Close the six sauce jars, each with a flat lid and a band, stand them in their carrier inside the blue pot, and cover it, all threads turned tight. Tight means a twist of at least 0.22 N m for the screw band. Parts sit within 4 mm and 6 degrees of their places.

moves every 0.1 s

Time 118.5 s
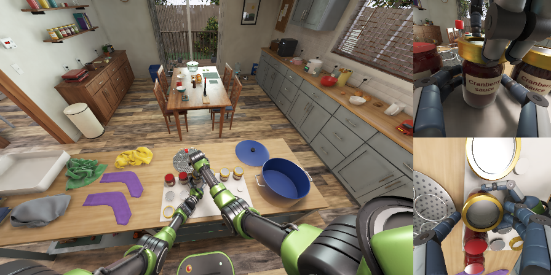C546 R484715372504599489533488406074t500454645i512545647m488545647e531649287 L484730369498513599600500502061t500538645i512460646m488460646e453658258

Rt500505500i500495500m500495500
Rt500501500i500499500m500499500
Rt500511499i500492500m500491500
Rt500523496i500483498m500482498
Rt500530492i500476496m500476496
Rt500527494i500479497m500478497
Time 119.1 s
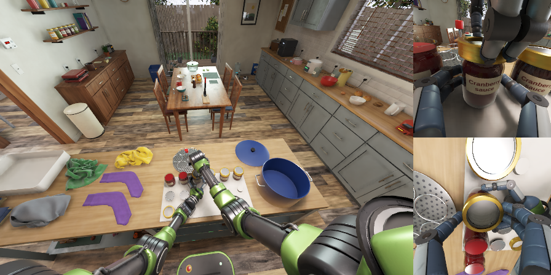C546 R484715372504599489533489406064t500460645i512541647m488542647e531649287 L484730369498513599600500502061t500538645i512460646m488460646e453658258

R501499498500504500500t500525495
R501499498500512500500t500521496i500482497m500482497
R501499498500524499500t500518497i500484498m500484498
R501500498500537499500t500516497i500486498m500485498
R501500499500550499500t500516498
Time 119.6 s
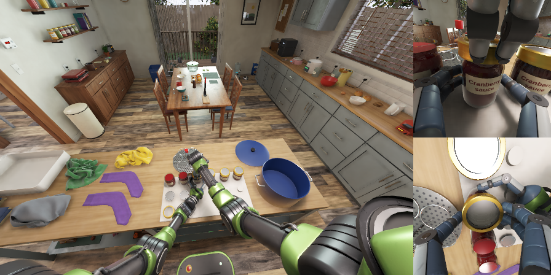C546 R484715372501599488506488401065t500459645i512541646m488541646e530649287 L484730369498513599600500502061t500538645i512460646m488460646e453658258

R501500499500562500500t500516498i500487498m500486498
R501500499500570500500t500516498i500488499m500487499
R501500499500574500500
R501500499500575499500
R501500499500576499500
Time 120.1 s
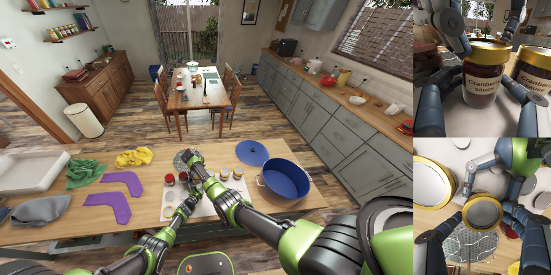C546 R484716372490599492421488441065t500459645i512541646m488541647e524643294 L484730369498513599600500502061t500538645i512460646m488460646e453658258

R501500498500576499500
R501500498500576499500
R500500498500576499500
R500500498499576499500
R500500498499576500500
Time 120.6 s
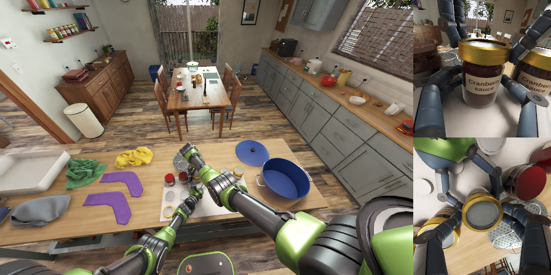C546 R484716372489599504406489531065t500459645i512541646m488541647e517630306 L484730370498513599600500502061t500538645i512460646m488460646e453658259

R500500498499576500500
R500500498500576500500
R500500498500577501500
R500500498500577501500
R500500498500577501500
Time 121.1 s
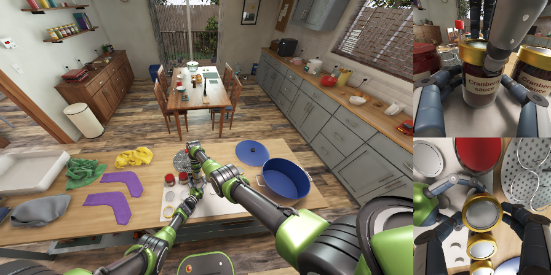C546 R484716371501599512493488599065t500459645i512540646m488541647e520625312 L484730370498513599600500502061t500538645i512460646m488460646e453658258

R500500498500576501500
R499500499501576501500
R500500499501576502500
R500500500501577502500
R500500500501577502500
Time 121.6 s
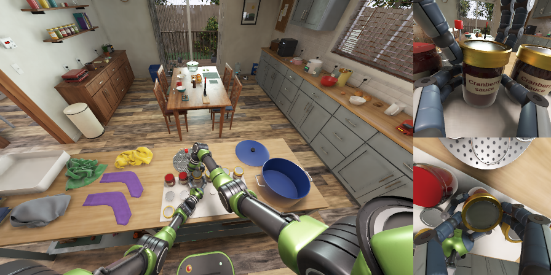C546 R484716371511599505583488554065t500459645i512540647m488541647e528638302 L485730369499513599600500501061t500539645i512460646m488460646e453658258

R500500500501577501500
R500500500501576501500
R500500500502574500500
R500499500502568500500t500515499i500489499m500488499
R500499500502560500500
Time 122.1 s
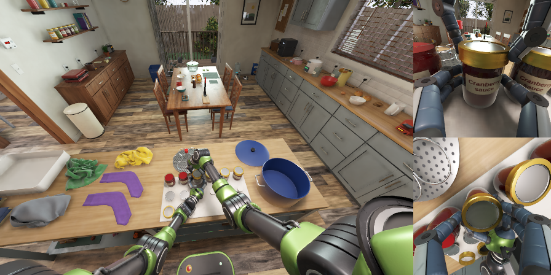C546 R484717371511599493589487457065t500458645i512540647m488541647e532647291 L485730369499513599600500501061t500538645i512460647m488460646e453658258

R499499500502548501500
R499499501502536501500t500517498m500487498
R499500500501523500500
R499500499500513500500
hold
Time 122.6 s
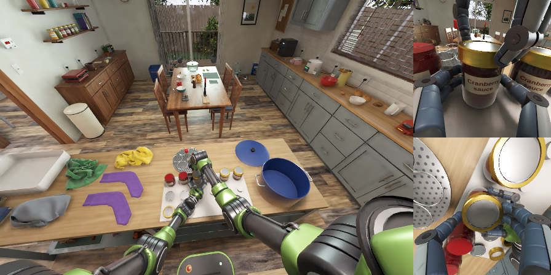C546 R484717372507599491566488425065t500459645i512541647m488541647e532649288 L485730369500513599600500500061t500538644i512459647m488459647e452658258

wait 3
R501499500t500508499i500494499m500494499 Lt500485498i500514498m500514498
R501498500t500501500i500500501m500500501 L499499498t500499500i500500501m500500501
R501496500t500498500i500501500m500501500 Lt500501500i500498500m500498500
R501493499501501499500t500497500i500502500m500502500 L500499496t500502500i500497500m500497500
R501487499502494501500t500496500i500503500m500503500 L500497489500500500500t500503500i500496500m500496500
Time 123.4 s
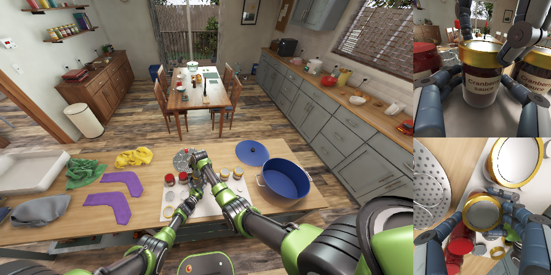C546 R484716372507599491564488424069t500456645i512543647m488543647e533649288 L484730369499513599600500501066t500540644i512457647m488457647e452658257

R500482499503485502500i500504500m500503500 L500496479500503500500t500507501i500495500m500495500
R499478501503472504500i500502500 L498493463500505500500i500497500m500497500
R497478503503461505500 L494490451500507500500i500499499m500499499
R496481505502448506500t500499500 L480486448500506500500
R496485507502439506500 L465481454
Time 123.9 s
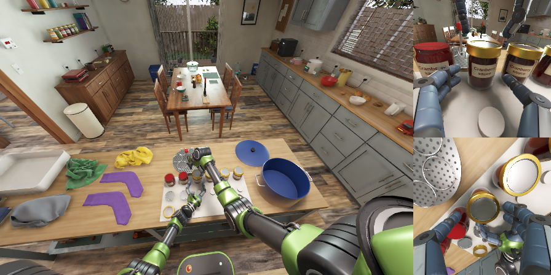C546 R483708373505600497589494455075t500453645i512546647m488546647e534649289 L482727355505514599600500495076t500547645i512454647m488454646e447662239

R497490506501433505500 L449478467500500500500
R498495504500431504500 L440477478500497500500
R499498502500430503500 L438477486501496500500
R500498500499430502500 L441479489501495501500
R500498499499430501500 L451482491
